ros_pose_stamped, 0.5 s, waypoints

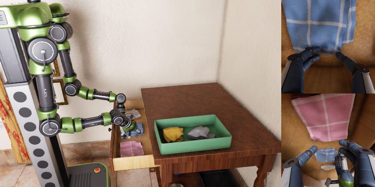R 434 -77 703, 3 37 -93, -100 8 0, 56, tips 0 -37 145, 12 36 146, -12 36 147. L 395 99 637, 3 7 -100, -24 -97 -8, 40, tips 0 29 146, 12 -28 147, -12 -28 147. Base. Camera 363 -1187 1542, 12 89 -43, 99 -16 -5
right_pose: {position: {x: 0.4340, y: -0.0775, z: 0.7027}, orientation: {x: -0.666, y: 0.721, z: 0.130, w: 0.140}}
right_gripper: {position: 0.0558}
right_thumb: {thumb_x: 0.0000, thumb_y: -0.0370, thumb_z: 0.1453}
right_index: {index_x: 0.0115, index_y: 0.0360, index_z: 0.1463}
right_middle: {middle_x: -0.0115, middle_y: 0.0357, middle_z: 0.1466}
left_pose: {position: {x: 0.3952, y: 0.0994, z: 0.6370}, orientation: {x: -0.992, y: 0.119, z: -0.013, w: 0.037}}
left_gripper: {position: 0.0397}
left_thumb: {thumb_x: 0.0000, thumb_y: 0.0290, thumb_z: 0.1456}
left_index: {index_x: 0.0115, index_y: -0.0275, index_z: 0.1468}
left_middle: {middle_x: -0.0115, middle_y: -0.0280, middle_z: 0.1465}
base: {forward: 0.0000, left: 0.0000, turn_left: 0.000}

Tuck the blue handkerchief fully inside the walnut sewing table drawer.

right_pose: {position: {x: 0.4339, y: -0.0774, z: 0.7027}, orientation: {x: -0.666, y: 0.721, z: 0.130, w: 0.139}}
right_gripper: {position: 0.0564}
right_thumb: {thumb_x: 0.0000, thumb_y: -0.0375, thumb_z: 0.1455}
right_index: {index_x: 0.0115, index_y: 0.0367, index_z: 0.1463}
right_middle: {middle_x: -0.0115, middle_y: 0.0364, middle_z: 0.1468}
left_pose: {position: {x: 0.3957, y: 0.0993, z: 0.6336}, orientation: {x: -0.992, y: 0.120, z: -0.012, w: 0.038}}
left_gripper: {position: 0.0423}
left_thumb: {thumb_x: 0.0000, thumb_y: 0.0314, thumb_z: 0.1462}
left_index: {index_x: 0.0115, index_y: -0.0276, index_z: 0.1469}
left_middle: {middle_x: -0.0115, middle_y: -0.0282, middle_z: 0.1466}
base: {forward: 0.0001, left: 0.0000, turn_left: 0.000}
